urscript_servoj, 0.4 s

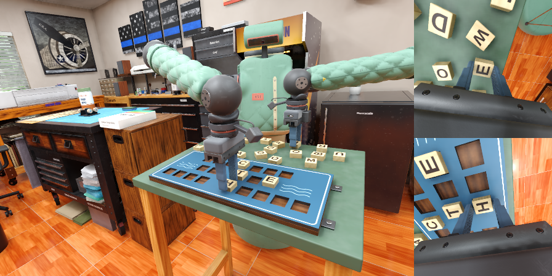R joints 114 23 -124 77 -63 73 -24, 931 -120 36, 0 0 -100, 92 -39 0, 41. L joints 101 41 -97 123 96 -85 -37, 622 84 26, 0 0 -100, -89 46 0, 35. Torso joints 507. Base. Camera 1390 -45 297, -92 -24 -30, -22 97 -10
servoj([1.9818, 0.4068, -2.1591, 1.3448, -1.0949, 1.2746, -0.4159]) # right
rq_move(160) # right
servoj([1.7607, 0.7171, -1.6930, 2.1437, 1.6811, -1.4915, -0.6391]) # left
rq_move(174) # left
set_torso([0.507])
set_base([0.000, 0.000, 0.0000])

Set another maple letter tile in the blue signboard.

servoj([2.0116, 0.4344, -2.1581, 1.3918, -1.0945, 1.2834, -0.3919]) # right
servoj([1.8015, 0.7133, -1.6825, 2.0849, 1.7311, -1.5144, -0.4897]) # left
rq_move(199) # left
set_torso([0.508])
set_base([0.000, 0.000, 0.0002])
